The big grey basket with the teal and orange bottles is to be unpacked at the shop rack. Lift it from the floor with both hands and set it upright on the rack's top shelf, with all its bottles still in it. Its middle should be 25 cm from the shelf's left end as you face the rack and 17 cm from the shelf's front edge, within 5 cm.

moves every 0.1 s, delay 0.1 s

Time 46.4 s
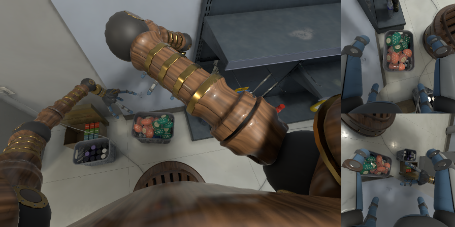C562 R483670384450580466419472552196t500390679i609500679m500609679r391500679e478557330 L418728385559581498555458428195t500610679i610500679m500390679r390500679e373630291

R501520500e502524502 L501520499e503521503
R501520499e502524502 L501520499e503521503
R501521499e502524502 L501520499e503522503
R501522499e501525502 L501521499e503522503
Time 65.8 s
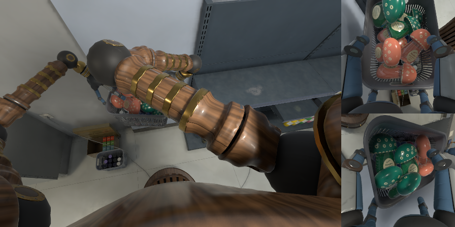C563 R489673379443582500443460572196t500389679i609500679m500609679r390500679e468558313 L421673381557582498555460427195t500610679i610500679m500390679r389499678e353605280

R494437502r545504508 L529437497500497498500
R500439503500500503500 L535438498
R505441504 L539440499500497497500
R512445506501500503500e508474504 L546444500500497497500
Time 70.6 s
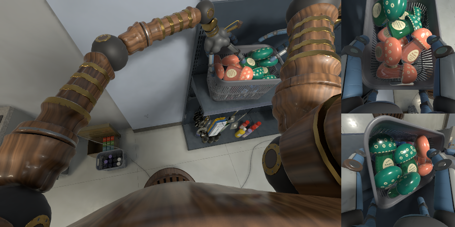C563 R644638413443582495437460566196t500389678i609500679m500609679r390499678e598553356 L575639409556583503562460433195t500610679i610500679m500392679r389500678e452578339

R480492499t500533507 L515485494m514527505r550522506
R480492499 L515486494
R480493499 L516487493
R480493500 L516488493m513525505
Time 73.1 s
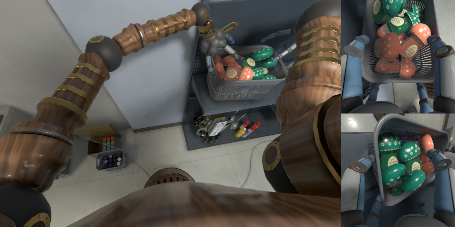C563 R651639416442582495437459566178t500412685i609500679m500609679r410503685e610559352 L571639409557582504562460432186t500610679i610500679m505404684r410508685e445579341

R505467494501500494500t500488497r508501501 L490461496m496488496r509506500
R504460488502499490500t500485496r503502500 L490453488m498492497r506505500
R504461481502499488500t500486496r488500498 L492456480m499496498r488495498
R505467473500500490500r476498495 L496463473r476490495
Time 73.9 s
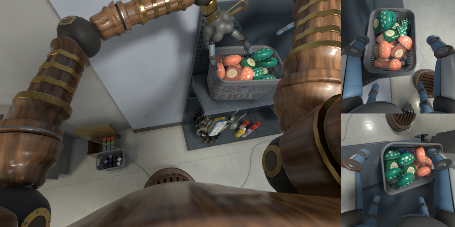C563 R658615402458591498431470566196t500391679i609500679m500609679r393500680e594537358 L569612395558581505563459434195t500610679i610500679m500390679r392500680e435564343

hold
R497498498500500500500
hold
hold
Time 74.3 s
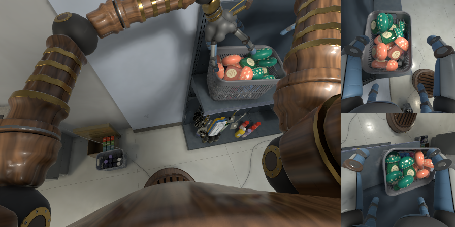C563 R658614399458591497431470565196t500390679i609500679m500609679r391500679e592536358 L569611392558581505563459434195t500610679i610500679m500390679r391500679e433564343

hold
R499497497 L499498496
R498497496 L499498495
R497497496 L498498496
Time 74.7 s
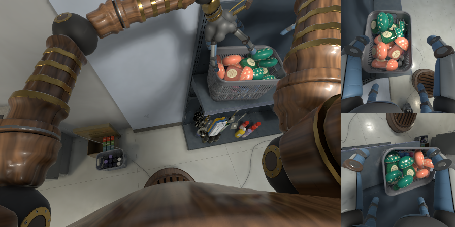C563 R658614399458591497431470566196t500390679i609500679m500609679r391500679e592536358 L569610392558581504563459434195t500610679i610500679m500390679r391500679e433564343

hold
R498498498
R499499498
hold
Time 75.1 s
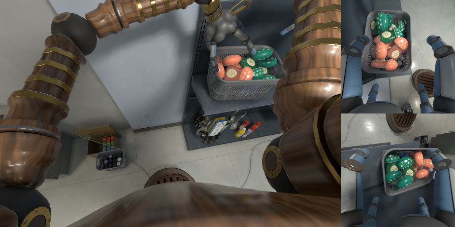C563 R658613399458591497430470565196t500390679i609500679m500609679r391500679e592536358 L569610392558581505563459434195t500610679i610500679m500390679r391500679e433564343

hold
hold
hold
hold
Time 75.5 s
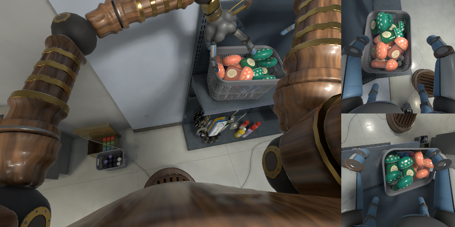C563 R658614399458591497431470566196t500390679i609500679m500609679r391500679e592536358 L569610392558581504563459434195t500610679i610500679m500390679r391500679e433564343

hold
hold
hold
hold
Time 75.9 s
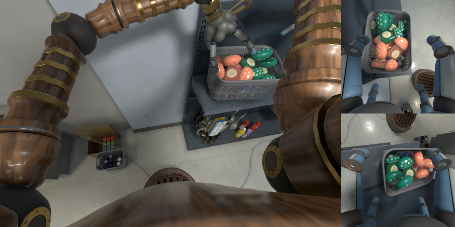C563 R658614399458591497430470565196t500390679i609500679m500609679r391500679e592536358 L569610392558581505563459434195t500610679i610500679m500390679r391500679e433564343

hold
hold
hold
hold
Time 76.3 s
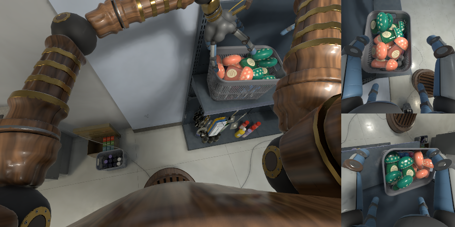C563 R658614399458591497430470566196t500390679i609500679m500609679r391500679e592536358 L569610392558581504563459434195t500610679i610500679m500390679r391500679e433564343

done
